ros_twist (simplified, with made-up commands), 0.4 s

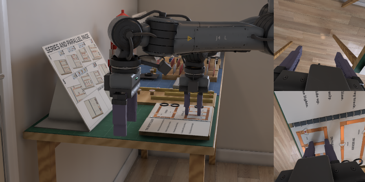R 310 -73 34, 0 0 -100, 100 -1 0, 30. L 429 419 146, 0 0 -100, 0 -100 0, 94. Base. Camera 214 1330 466, 20 -95 -25, -98 -20 0

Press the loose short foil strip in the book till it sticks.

right_twist: {linear: {x: -0.035, y: 0.003, z: 0.007}, angular: {x: 0.00, y: 0.06, z: 0.00}}
right_gripper: {position: 0.030}
left_twist: {linear: {x: 0.000, y: 0.000, z: 0.000}, angular: {x: 0.00, y: 0.00, z: 0.00}}
left_gripper: {position: 0.094}
cmd_vel: {linear: {x: 0.000, y: 0.000}, angular: {z: 0.000}}
